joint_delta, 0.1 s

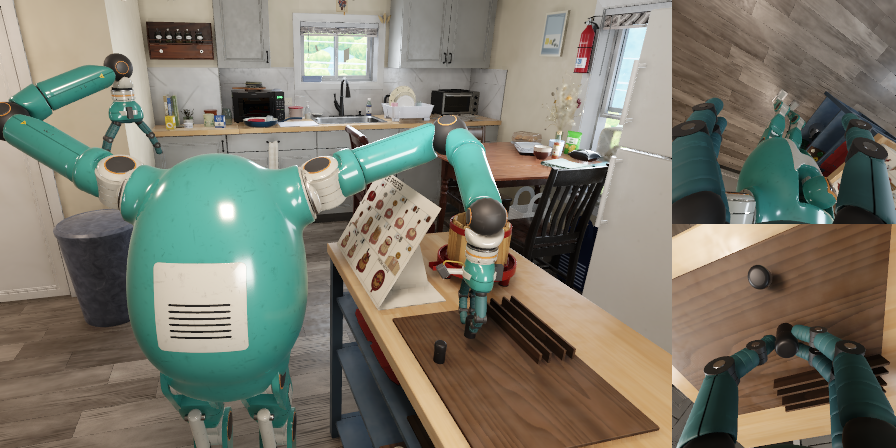R joints 119 95 93 115 78 68 -1, -176 -547 89, 0 0 -100, 100 -5 0, 16, tips 0 -16 146, 12 16 146, -12 17 147. L joints 124 99 -73 115 -55 110 0, 323 324 339, 0 0 -100, 64 -77 0, 126, tips 0 75 145, 12 -74 147, -12 -74 147. Torso joints 466. Base. Camera -942 -246 605, 93 -2 -36, -2 -100 1

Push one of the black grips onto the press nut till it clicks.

R495432488522481526539485t500509496i500494498m500491497 L500500500499500500499500
